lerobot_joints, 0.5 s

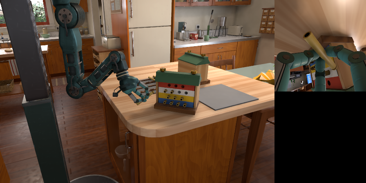R joints 30 -9 142 -19 -112 -65, 362 -154 985, 68 -7 -73, 62 59 53, 9, tips 0 -11 150, 17 10 153, -8 4 149. Torso joints 745. Base. Camera -23 -971 1377, 36 86 -37, 92 -40 -3
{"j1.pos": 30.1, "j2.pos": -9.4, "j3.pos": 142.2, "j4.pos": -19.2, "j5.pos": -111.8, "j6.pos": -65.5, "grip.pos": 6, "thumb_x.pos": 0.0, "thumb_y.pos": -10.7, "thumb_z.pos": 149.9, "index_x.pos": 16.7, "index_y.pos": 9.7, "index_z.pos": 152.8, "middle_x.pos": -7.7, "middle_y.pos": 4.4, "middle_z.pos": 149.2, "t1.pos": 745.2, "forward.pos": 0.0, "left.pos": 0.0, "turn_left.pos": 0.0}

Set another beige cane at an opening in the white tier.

{"j1.pos": 34.7, "j2.pos": 13.3, "j3.pos": 122.4, "j4.pos": -29.1, "j5.pos": -103.1, "j6.pos": -102.5, "grip.pos": 0, "thumb_x.pos": 2.0, "thumb_y.pos": -6.7, "thumb_z.pos": 147.9, "index_x.pos": -4.1, "index_y.pos": -3.2, "index_z.pos": 139.6, "middle_x.pos": -0.6, "middle_y.pos": 7.9, "middle_z.pos": 147.1, "t1.pos": 745.2, "forward.pos": 0.0, "left.pos": 0.0, "turn_left.pos": 0.0}
